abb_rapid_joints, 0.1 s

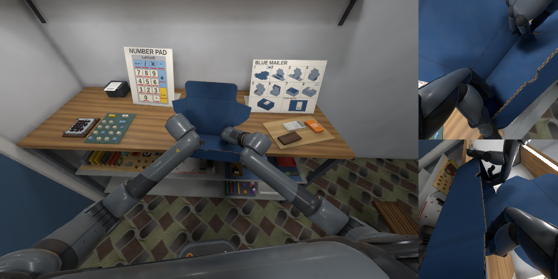R joints 6 39 -32 118 15 -43 -7, 570 -145 899, 52 -10 -85, 59 76 26, 0, tips 11 38 122, 24 50 125, 6 52 126, -14 43 56. L joints 29 21 -43 107 7 -88 30, 563 53 915, 3 23 -97, -94 33 5, 65, tips 8 23 117, 25 -58 123, 6 -61 124, -13 -43 69. Torso joints 683. Base. Head -6 49. Camera 123 -8 1434, 65 -6 -76, -10 -100 0
T_ROB_R: MoveAbsJ [5.7,39.0,-31.6,118.1,14.7,-43.0,-7.1], vmax, fine, tool0;
T_ROB_R: g_MoveTo 0.0;
T_ROB_R: Set_thumb [11.4,38.5,121.8];
T_ROB_R: Set_index [23.7,50.1,124.7];
T_ROB_R: Set_middle [5.6,52.1,125.8];
T_ROB_R: Set_ring [-13.6,43.0,56.1];
T_ROB_L: MoveAbsJ [28.5,20.8,-42.9,106.7,7.4,-87.6,29.7], vmax, fine, tool0;
T_ROB_L: g_MoveTo 65.4;
T_ROB_L: Set_thumb [8.2,22.7,116.7];
T_ROB_L: Set_index [24.5,-58.0,123.0];
T_ROB_L: Set_middle [5.6,-60.5,123.6];
T_ROB_L: Set_ring [-13.3,-43.0,69.5];
Set_torso [682.6];
Set_base [0.0,0.0,0.0];
Set_head [-5.7,49.4];

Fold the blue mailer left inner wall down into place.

T_ROB_R: MoveAbsJ [6.2,38.8,-31.8,117.2,15.1,-42.9,-7.2], vmax, fine, tool0;
T_ROB_R: Set_thumb [18.0,64.4,109.9];
T_ROB_R: Set_index [22.7,36.2,118.7];
T_ROB_R: Set_middle [5.6,34.5,115.6];
T_ROB_R: Set_ring [-13.6,43.1,56.1];
T_ROB_L: MoveAbsJ [28.0,20.6,-43.1,104.5,8.2,-86.3,29.6], vmax, fine, tool0;
T_ROB_L: g_MoveTo 64.5;
T_ROB_L: Set_thumb [8.0,25.1,115.1];
T_ROB_L: Set_index [24.7,-57.8,122.5];
T_ROB_L: Set_middle [5.6,-59.7,123.3];
Set_torso [681.7];
Set_head [-5.9,49.4];
